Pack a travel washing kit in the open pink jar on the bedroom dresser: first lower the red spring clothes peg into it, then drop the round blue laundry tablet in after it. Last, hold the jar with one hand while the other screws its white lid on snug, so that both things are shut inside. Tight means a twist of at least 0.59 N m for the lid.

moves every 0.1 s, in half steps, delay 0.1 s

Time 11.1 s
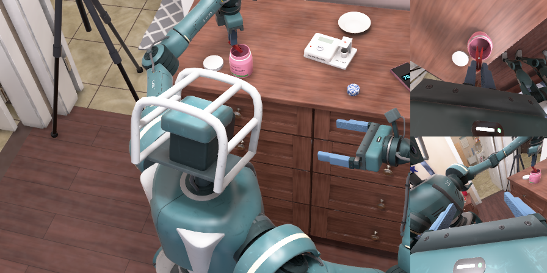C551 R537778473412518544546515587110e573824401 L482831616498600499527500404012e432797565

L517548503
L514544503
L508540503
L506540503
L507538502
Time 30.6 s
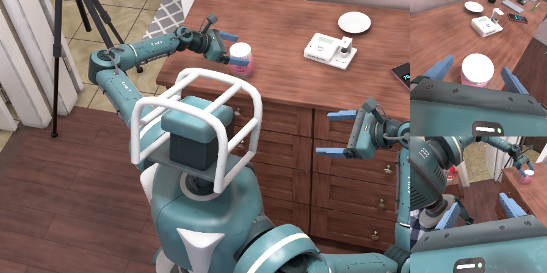C551 R536788486421547539533479592091e574818413 L488841618585548523526500404110e396786553

R497526532512486466500 L504538502507500472500
R499524534512484466500 L508540503508500468500
R499524534512484469500 L510536505510500469500
R497526532512482469500e502472523 L508528503508498473500
R499524531510482469500e507464516 L506518503505498482491
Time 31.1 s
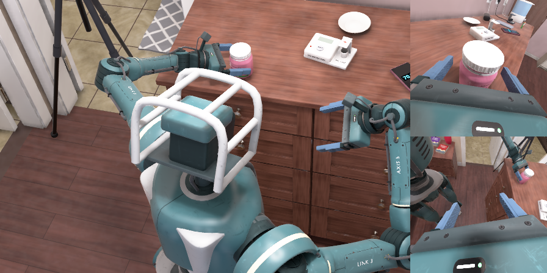C551 R535794494430563534512463592091e574812421 L490850619593525526526500404110e399796555

R501518524508486476500e505468514 L503508503503500492500
R499512517506490483500
L501498499501500499491
R501502501
R501500499500500500500 L500500500500500500491
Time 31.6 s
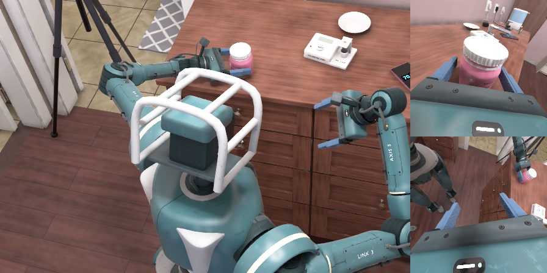C551 R535797498436570532499458591091e574807424 L490851619594521526527500404092e400799555

R500500500
L500500500500500500491
hold
L500500500500500500491
hold
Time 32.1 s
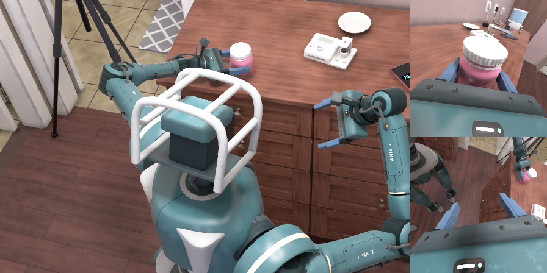C551 R535797498436570532499458591091e574807424 L490851619594521526527500404073e400799555

L500500500500500500491
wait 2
R500506506502496493500 L509484483500506500500
R500512514503490486500 L518468461500512500500
R499518523505484479500e498476518 L533462433500520500500
R501522527507482475500e501464518 L546472408500524500500
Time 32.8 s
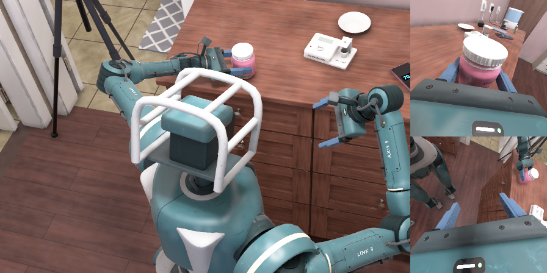C551 R535800501441575529489457590091e574805426 L494847612596521518519500402073e398795555

R502524528507480475500e498468521 L553482396501526499500
R502524528505478473500 L552492394501526499500
R499524528505476473500 L553494396499526499500
R499524528505476473500e491468528 L552496394499526499500
R501526527504476475500e492464524 L552496394500526500500
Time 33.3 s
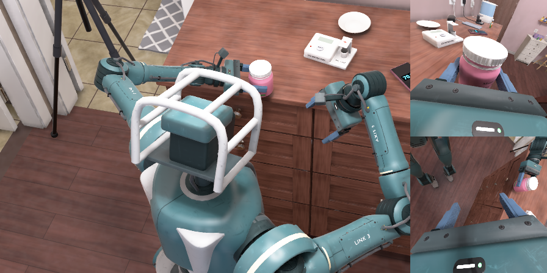C551 R535807509456587521458459581091e572797433 L510845581598521493493500400073e399795555

R502526526502476476500e491466522 L552498394500526500500
R501526524502476476500e486476526 L552496394500526500500
R501526524501476475500e482482531 L549498394500526500500
R501528524499474476500 L549496397501526499500
R501528524498474477500 L549496397500526497500
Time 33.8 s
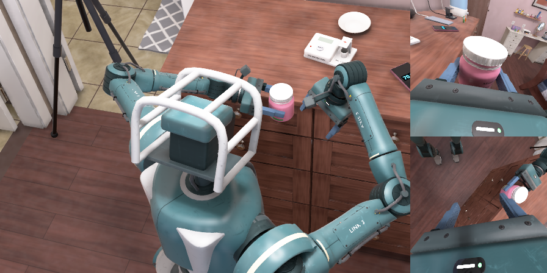C551 R535813515471595514435469569091e568791440 L522845556594521473472500404073e404802556

R502528523498474477500 L550496396499526499500
R502528520498474477500 L549496394500526500500
R502530520496472479500 L549496397500524500500e558524515
R502530520494472479500 L546498402500522500500e563518515
R502530520494472479500e472480529 L534502425500518500500e534508510
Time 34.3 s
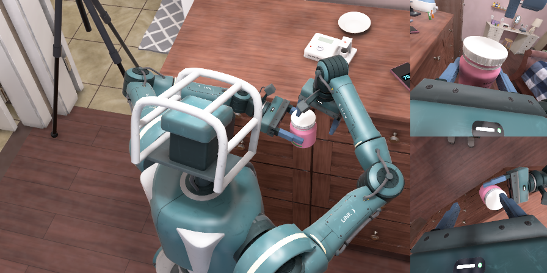C551 R535821521488599505415487551091e561788448 L536844529585521452451500413073e417810560

R501528518494474481500e477474525 L520504451500512500500e537514504
R502522514495480486500 L509504478500506500500
R501516510495486489500
R501508504499492493500
hold
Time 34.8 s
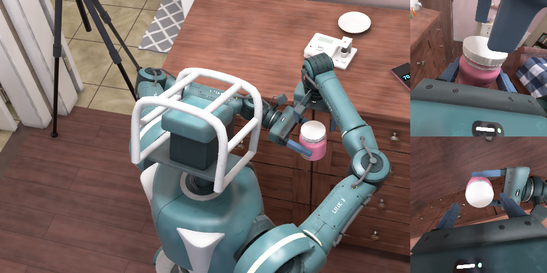C551 R535827524500600500407500536091e557784453 L539845522583521448446500416073e422812560

R500500500500500500500
L500500500
hold
R499500499
R496508496
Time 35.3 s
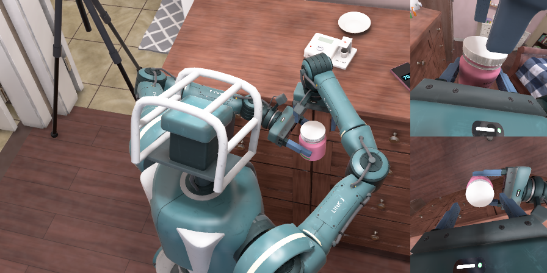C551 R535827524500600500407500536091e556784453 L539845522583521448446500416073e422812560

R493518496500500500490
R494526497 L500498500
R497528497
R499524499
R500516500
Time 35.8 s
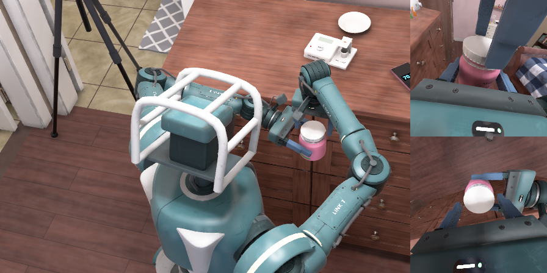C551 R534833524500600500407500536081e557787453 L539845522583521448446500416073e422812560

R500508500
hold
hold
R500500500500500500460
R500500500500500500460
R500500500500500500460
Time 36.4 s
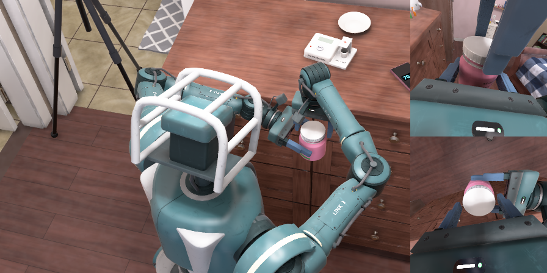C551 R534834524500600500407500536068e557788453 L539845522583521448446500416073e422812560

R501500499500500500460
R501500499500500500490
R501500499500500500490
R500500500500500500490
hold
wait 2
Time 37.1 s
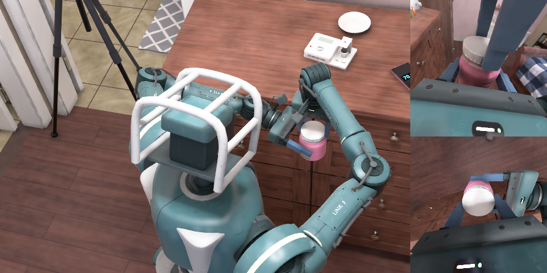C551 R534834524500600500407500536066e557788453 L539845522583521448447500416073e422812560

hold
R501500499500528500500
R501502499501558499500
R501502499500586497500
R500502500499604499500
R500502500500612500500
